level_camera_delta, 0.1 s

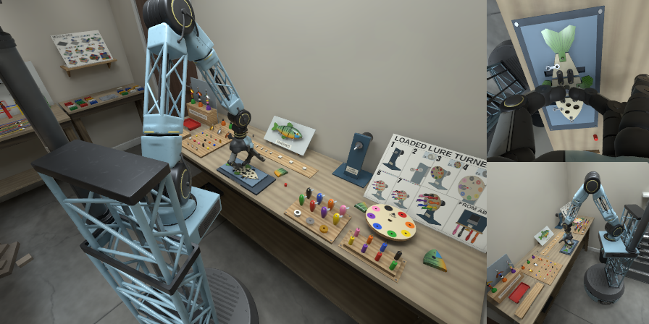R -37 723 958, 0 100 0, 81 0 58, 4, tips 0 -16 158, 30 120 162, 0 11 160, -30 116 165. Base. Camera 773, -3 59 81, 100 4 0

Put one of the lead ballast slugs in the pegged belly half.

R502503499500500500496t500501500i500500500m500498499r500505496 B500500500
